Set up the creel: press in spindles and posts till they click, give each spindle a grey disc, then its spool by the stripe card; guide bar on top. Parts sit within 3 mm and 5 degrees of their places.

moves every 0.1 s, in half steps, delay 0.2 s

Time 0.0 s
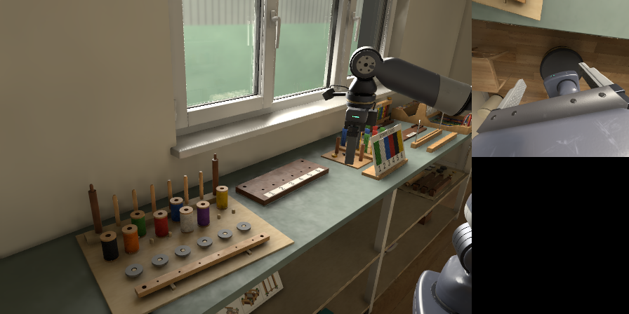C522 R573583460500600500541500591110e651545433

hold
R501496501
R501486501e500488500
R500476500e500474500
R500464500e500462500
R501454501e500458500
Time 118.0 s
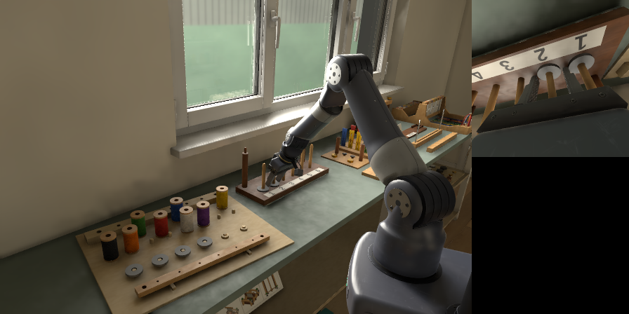C522 R536649555470590532427501431051e574532483

R514448476500496500500
R511448465499492501500
R506452439500486500500
R496458414500480500508
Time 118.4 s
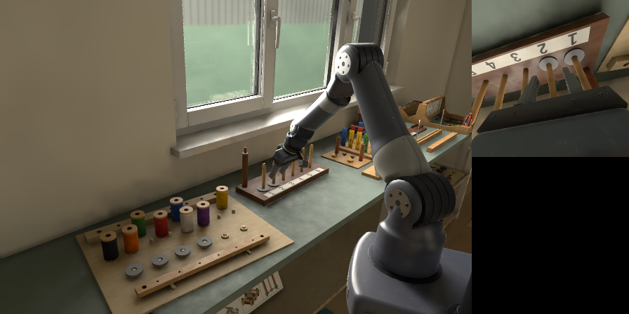C522 R539639551469590531429500430051e578524476

R482470399500476500500
R474480396500472500500
R465490396500468500500
R457494395499466501500
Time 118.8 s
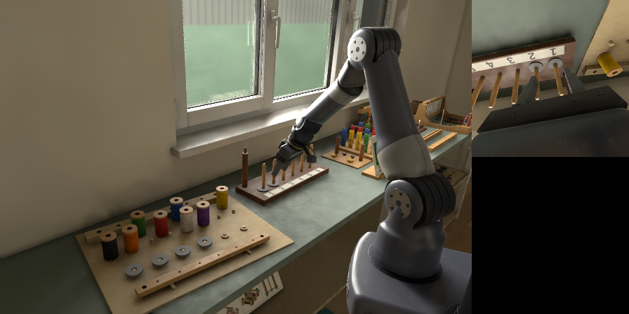C522 R537631532465590527441501420059e580515462

R451500401497464500500
R448504403499462499500
R442506409500462500500
R436508412499464501500
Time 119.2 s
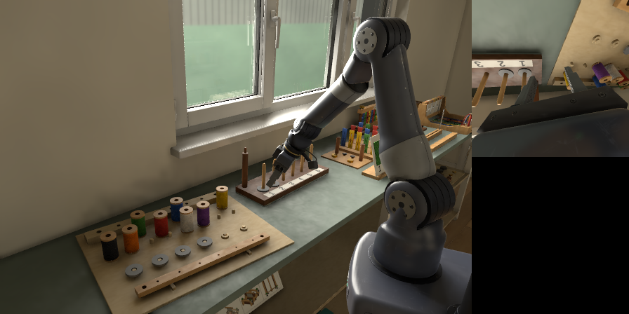C522 R527630510459590516464500407059e578511454

R433510417499464501500
R429512418500462500500
R425514425500464500500
R420518429499464501500
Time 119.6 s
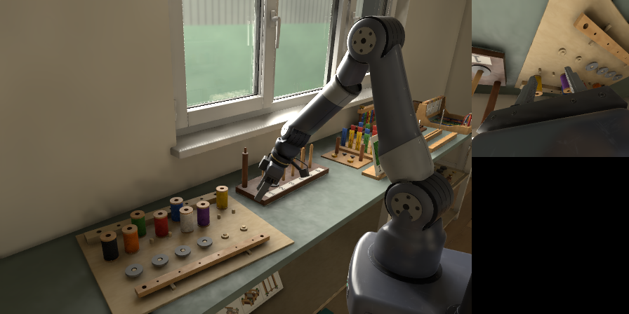C522 R512632491456590505491501400059e571512450

R416520434499466501500
R413522439499468501500
R408526446500472500500
R411530455500476500500
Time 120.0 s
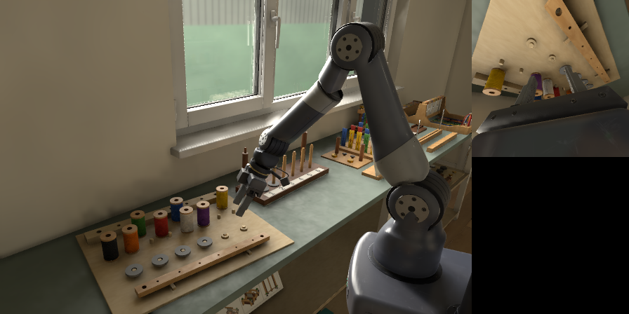C522 R494637475457590493517501401059e559517449

R425534466499480501500
R445536480499486501500
R471536492
R490532498500498500500
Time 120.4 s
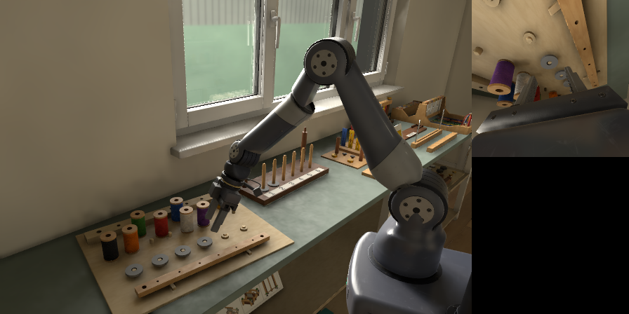C522 R477644466459590485534500406059e546526449

R501518501
hold
hold
hold
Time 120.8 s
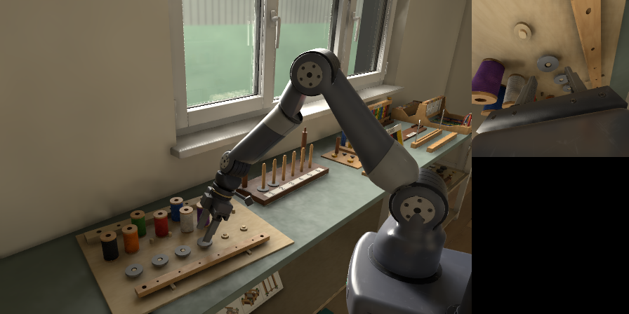C522 R474649466460590485536500407059e543529450

hold
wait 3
R503514500
R503526500
R501530501
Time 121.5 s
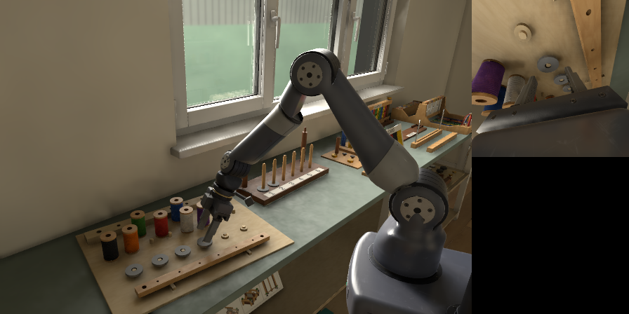C522 R474651466459590485536500407059e542529451

R500526500501500501475
R500516500
R503506500
hold
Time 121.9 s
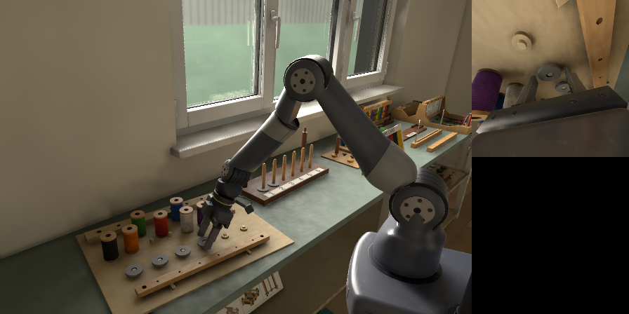C522 R474656466459590485536501407048e539533452

R503500500
hold
R501500499500500500490
hold
R500494500
R500480500
R505460506500502500500
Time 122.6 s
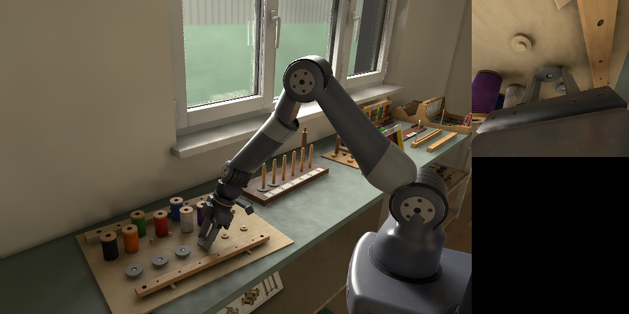C522 R474656466459590485536501407044e539533452

R515442516499506501500
R527434535499512501500
R539434556500518500500
R551440572499522499500
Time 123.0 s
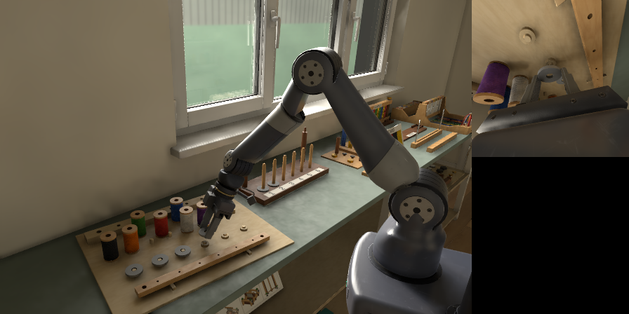C522 R477645470458590487531500405044e547526451

R558448580500526500500
R559456584501528499500
R562462587501530499500
R564466588500532500500
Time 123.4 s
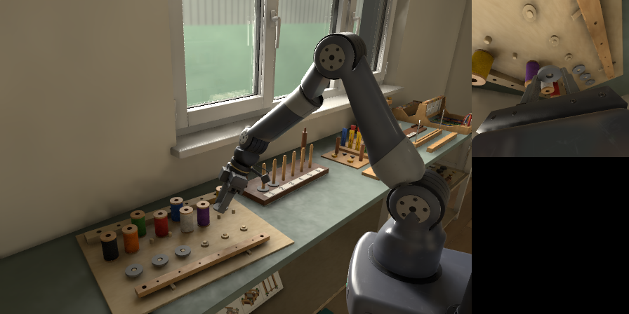C522 R489634487456590494513500401044e559519453

R564468588500534500500
R562470590500536500500
R562474590501536499500
R565476590501536499500
